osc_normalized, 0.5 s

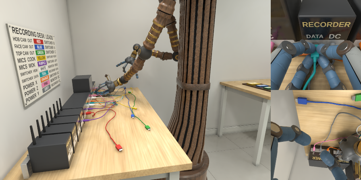R 469 -356 189, 43 0 -90, 45 87 22, 33, tips 0 -26 163, 146 0 157, 0 26 163, -145 0 158. L 724 -127 43, 91 20 -37, 41 -64 65, 14, tips 0 15 178, 16 2 178, -1 -18 179, -16 0 178. Base. Camera 256 1334 436, 7 -97 -25, -100 -6 -3

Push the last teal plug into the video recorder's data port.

[-0.003, 0.000, 0.001, 0.000, 0.000, 0.000, 0.66, 0.000, 0.000, 0.000, 0.000, 0.000, 0.000, 0.000, 0.000, 0.000, 0.000, 0.000, 0.000, 0.022, 0.008, -0.012, 0.000, 0.000, 0.000, 1.00, 0.000, 0.000, 0.000, 0.000, 0.000, 0.000, 0.000, 0.000, 0.000, 0.000, 0.000, 0.000, 0.000, 0.000, 0.000]
